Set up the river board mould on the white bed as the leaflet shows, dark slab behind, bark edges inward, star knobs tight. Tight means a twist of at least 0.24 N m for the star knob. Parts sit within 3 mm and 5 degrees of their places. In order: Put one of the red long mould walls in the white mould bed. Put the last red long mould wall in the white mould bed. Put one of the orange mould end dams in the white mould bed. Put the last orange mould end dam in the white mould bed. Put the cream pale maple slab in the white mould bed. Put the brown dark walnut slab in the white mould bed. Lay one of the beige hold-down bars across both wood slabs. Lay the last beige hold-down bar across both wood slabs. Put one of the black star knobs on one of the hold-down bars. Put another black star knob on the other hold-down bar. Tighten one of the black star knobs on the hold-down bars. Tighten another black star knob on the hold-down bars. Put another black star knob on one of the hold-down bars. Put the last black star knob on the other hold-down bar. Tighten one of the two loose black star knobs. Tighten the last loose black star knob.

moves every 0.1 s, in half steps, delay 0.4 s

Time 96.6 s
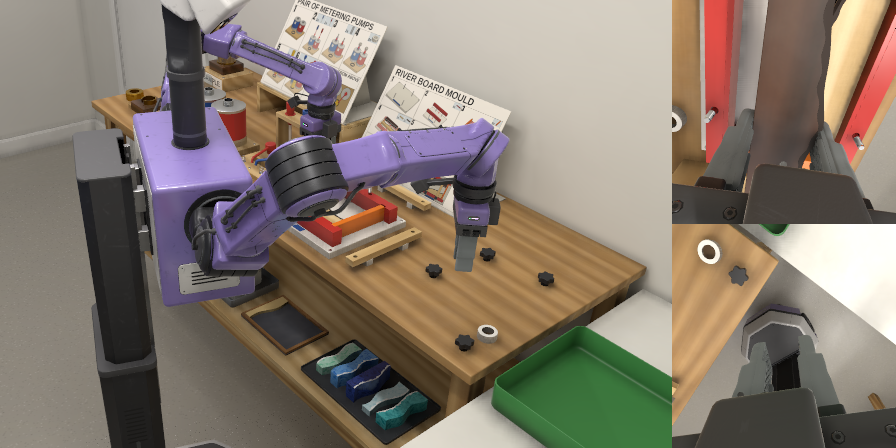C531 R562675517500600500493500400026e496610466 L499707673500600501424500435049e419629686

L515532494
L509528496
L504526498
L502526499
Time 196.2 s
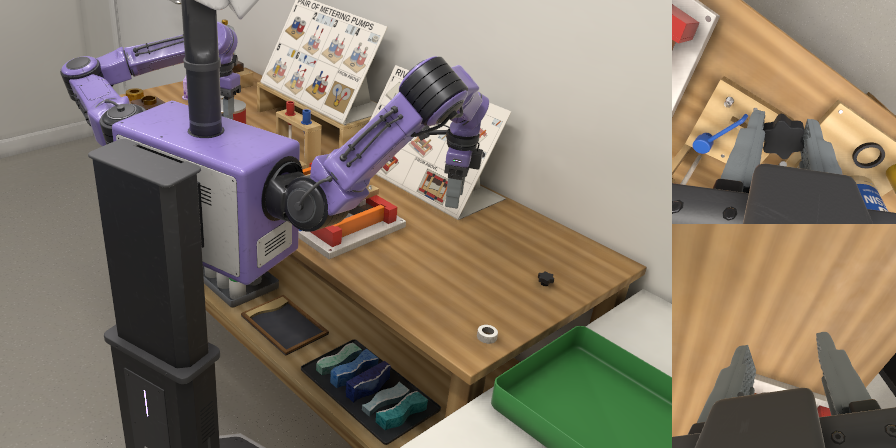C531 R576697612500600500473500404056e547608541 L432694705500600500410500543033e357657674

R653568451499462498500e556590513
R645566453499464498500e549588522
R626556459499470498500
R599544466501476497500
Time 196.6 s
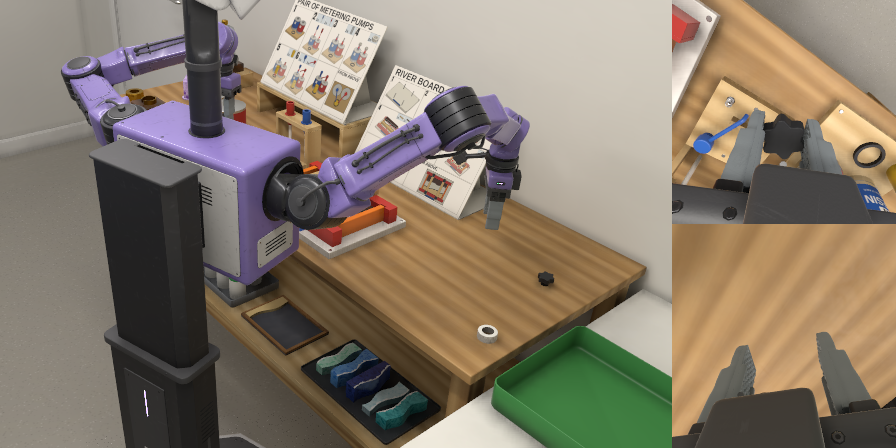C531 R598707606499600500492500400056e557619539 L432694705499600500410499543033e357657674

R563528479
hold
hold
hold
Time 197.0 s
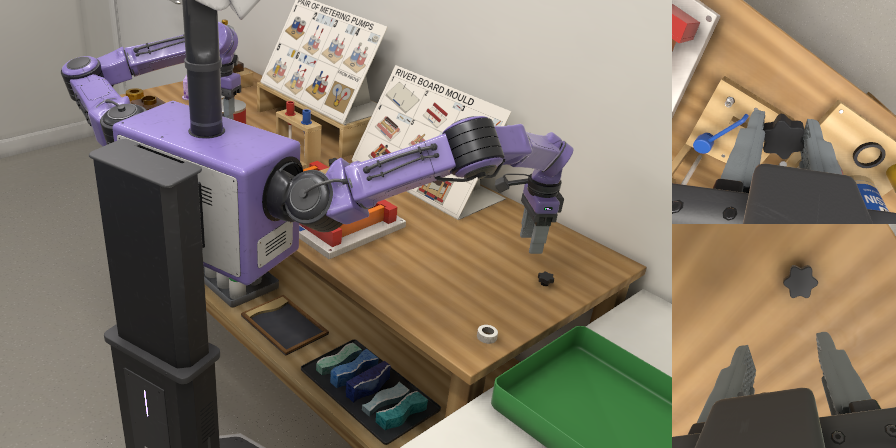C531 R620717599499600500511500401056e565633542 L432694705499600500410499543033e357657674

hold
hold
hold
hold
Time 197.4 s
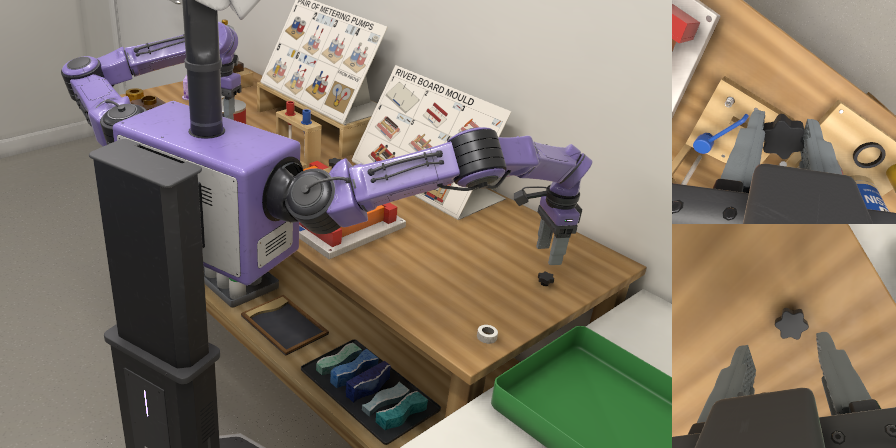C531 R627720596500600500517500401056e567638544 L432694705499600500410499543033e357657674

R501498502
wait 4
R500514496
R500528489500502500500
R501538487
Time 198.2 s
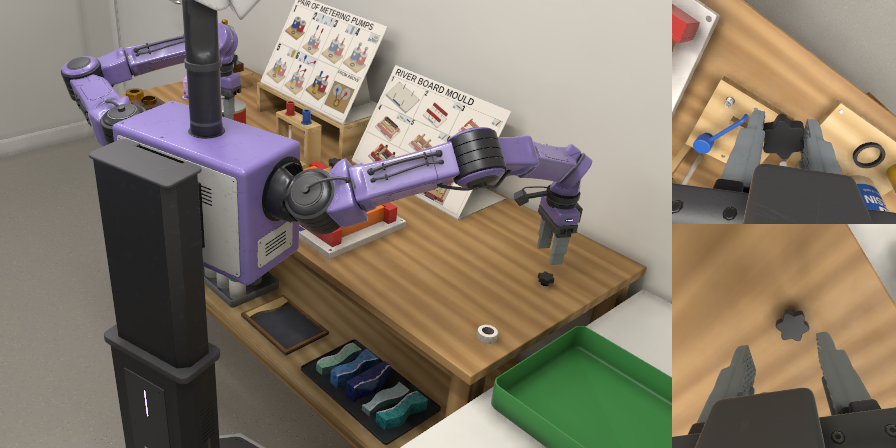C531 R628720597500600500517500401056e567638545 L432694705499600500410499543033e357657674

R501542487
R501552491500502500500
R499564494
R499564498
R499558498
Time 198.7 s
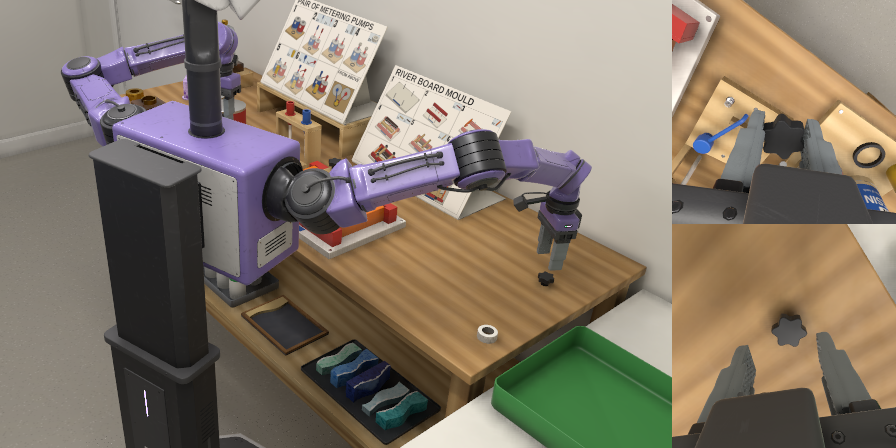C531 R628724595500600500516500401056e568639545 L432694705499600500410499543033e357657674

R500540500
hold
hold
hold
